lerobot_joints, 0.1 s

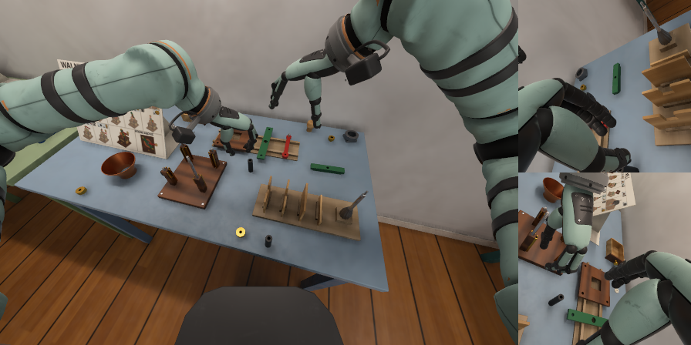R joints 87 53 -34 114 119 -108 62, 458 -68 321, 1 0 -100, 64 77 1, 81, tips 13 -10 103, 18 89 104, 3 90 105. L joints 90 60 -59 116 113 -73 30, 452 44 227, 0 1 -100, -37 93 0, 25, tips 13 -20 105, 18 -57 106, 3 -58 105. Torso joints 205. Base. Head 0 43. Camera 165 0 518, 60 0 -80, 0 -100 0
{"right_j1.pos": 87.1, "right_j2.pos": 53.0, "right_j3.pos": -34.4, "right_j4.pos": 114.4, "right_j5.pos": 119.3, "right_j6.pos": -107.5, "right_j7.pos": 62.2, "right_grip.pos": 100, "right_thumb_x.pos": 12.7, "right_thumb_y.pos": -10.4, "right_thumb_z.pos": 103.3, "right_index_x.pos": 17.8, "right_index_y.pos": 89.1, "right_index_z.pos": 104.2, "right_middle_x.pos": 3.5, "right_middle_y.pos": 89.7, "right_middle_z.pos": 105.2, "left_j1.pos": 90.2, "left_j2.pos": 59.5, "left_j3.pos": -59.3, "left_j4.pos": 116.0, "left_j5.pos": 112.7, "left_j6.pos": -73.2, "left_j7.pos": 30.4, "left_grip.pos": 31, "left_thumb_x.pos": 12.8, "left_thumb_y.pos": -20.1, "left_thumb_z.pos": 104.7, "left_index_x.pos": 17.7, "left_index_y.pos": -57.3, "left_index_z.pos": 105.6, "left_middle_x.pos": 3.5, "left_middle_y.pos": -57.8, "left_middle_z.pos": 105.4, "t1.pos": 205.3, "forward.pos": 0.0, "left.pos": 0.0, "turn_left.pos": 0.0, "pan.pos": 0.0, "tilt.pos": 42.9}

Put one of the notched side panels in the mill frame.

{"right_j1.pos": 87.0, "right_j2.pos": 53.0, "right_j3.pos": -34.4, "right_j4.pos": 114.4, "right_j5.pos": 119.3, "right_j6.pos": -107.5, "right_j7.pos": 62.2, "right_grip.pos": 100, "right_thumb_x.pos": 12.6, "right_thumb_y.pos": -10.3, "right_thumb_z.pos": 103.3, "right_index_x.pos": 17.8, "right_index_y.pos": 89.0, "right_index_z.pos": 104.3, "right_middle_x.pos": 3.4, "right_middle_y.pos": 89.6, "right_middle_z.pos": 105.3, "left_j1.pos": 84.1, "left_j2.pos": 53.1, "left_j3.pos": -59.4, "left_j4.pos": 113.6, "left_j5.pos": 112.7, "left_j6.pos": -71.4, "left_j7.pos": 15.4, "left_grip.pos": 26, "left_thumb_x.pos": 12.8, "left_thumb_y.pos": -22.1, "left_thumb_z.pos": 104.7, "left_index_x.pos": 17.7, "left_index_y.pos": -56.3, "left_index_z.pos": 105.6, "left_middle_x.pos": 3.4, "left_middle_y.pos": -56.8, "left_middle_z.pos": 105.4, "t1.pos": 205.3, "forward.pos": -0.1, "left.pos": -0.1, "turn_left.pos": 0.0, "pan.pos": 0.0, "tilt.pos": 42.9}
